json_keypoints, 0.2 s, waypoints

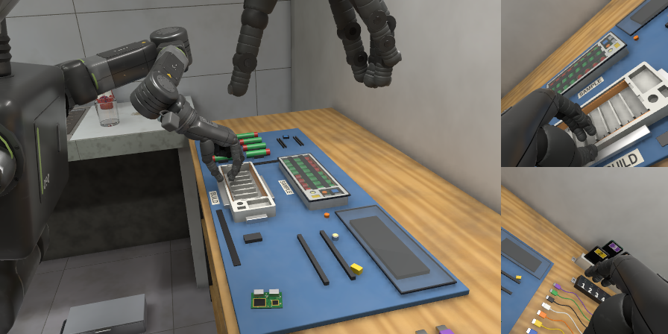R 445 -340 338, 0 0 -100, 100 0 0, 96, tips 15 -12 123, 21 106 124, 4 106 125, -13 107 122, -28 104 102. L 418 85 53, 9 2 -100, -100 -3 -9, 9, tips 15 -35 125, 24 -58 126, 6 -59 125, -10 -42 57, -22 -42 52. Base. Camera 330 -665 407, 17 90 -41, 98 -21 -5
{"right": {"points": [445.1, -340.2, 458.3, 386.9, -339.8, 338.4, 502.9, -339.9, 338.2], "thumb": [15.0, -12.0, 123.1], "index": [21.1, 105.6, 124.2], "middle": [4.0, 106.3, 125.3], "ring": [-12.5, 106.7, 121.6], "little": [-28.1, 104.3, 102.2]}, "left": {"points": [406.4, 83.2, 172.1, 403.1, 85.1, 51.3, 432.1, 85.9, 54.1], "thumb": [14.5, -34.6, 124.7], "index": [23.7, -58.4, 125.7], "middle": [6.4, -59.2, 125.4], "ring": [-10.2, -41.9, 57.1], "little": [-22.2, -41.5, 51.6]}, "base": [0.0, 0.0, 0.000]}

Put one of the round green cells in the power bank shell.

{"right": {"points": [444.9, -340.4, 458.2, 386.8, -340.2, 338.3, 502.8, -340.3, 338.2], "thumb": [14.9, -12.0, 123.1]}, "left": {"points": [406.2, 84.7, 175.7, 399.4, 85.7, 54.5, 435.2, 86.7, 57.9], "thumb": [14.6, -31.6, 124.7], "index": [23.6, -61.8, 125.7], "middle": [6.4, -61.9, 125.4], "ring": [-10.2, -40.6, 63.9], "little": [-21.5, -40.1, 55.6]}, "base": [-0.1, 0.7, 0.001]}
